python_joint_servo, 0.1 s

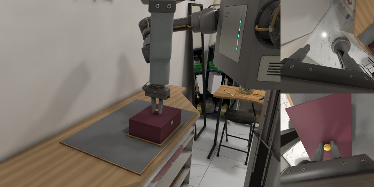R joints 83 31 -116 127 -69 -22 -58, 361 -215 112, 0 0 -100, 88 -48 0, 23. L joints -9 136 8 108 -68 41 123, 396 511 492, 0 0 -100, 0 -100 0, 110. Torso joints 871. Base. Camera 408 815 552, 3 -95 -32, -100 -4 2
right.servo_j([1.448, 0.539, -2.025, 2.213, -1.204, -0.389, -1.019])
right.gripper.move(0.023)
left.servo_j([-0.158, 2.375, 0.135, 1.881, -1.193, 0.718, 2.148])
left.gripper.move(0.110)
torso.move(0.871)
base.move(0.000, 0.000, 0.000)

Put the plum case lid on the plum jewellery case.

right.gripper.move(0.050)
